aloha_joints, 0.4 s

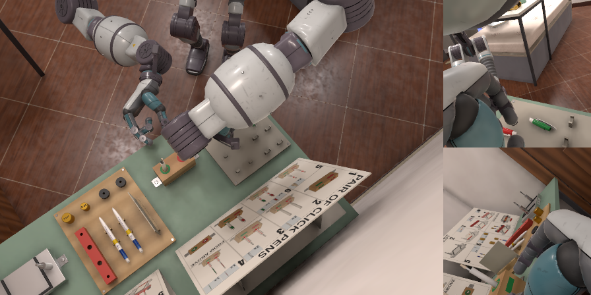R joints 65 30 -49 119 -30 -59 152, 797 -12 853, 74 67 -5, 67 -74 0, 17, tips 21 32 154, 23 84 155, 9 54 93. L joints 141 25 -116 75 129 -115 -128, 733 188 877, -8 29 -95, 100 0 -9, 6, tips 24 -39 133, 26 -77 135, 8 -54 93. Torso joints 270. Base. Camera 1156 226 1838, -34 -5 -94, -17 99 0
[2.468, 0.433, -2.025, 1.313, 2.243, -2.013, -2.232, 0.05, 0.024, -0.039, 0.133, 0.026, -0.077, 0.135, 0.008, -0.054, 0.093, 1.131, 0.530, -0.849, 2.084, -0.519, -1.022, 2.652, 0.14, 0.021, 0.032, 0.154, 0.023, 0.084, 0.155, 0.009, 0.054, 0.093, 0.270, 0.000, 0.000, 0.000]

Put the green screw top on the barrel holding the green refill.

[2.578, 0.438, -2.176, 1.627, 1.980, -1.950, -2.524, 0.05, 0.024, -0.040, 0.133, 0.026, -0.077, 0.135, 0.008, -0.054, 0.093, 1.132, 0.529, -0.850, 2.082, -0.518, -1.023, 2.651, 0.14, 0.022, 0.032, 0.154, 0.022, 0.084, 0.155, 0.009, 0.055, 0.093, 0.270, 0.000, 0.000, 0.000]
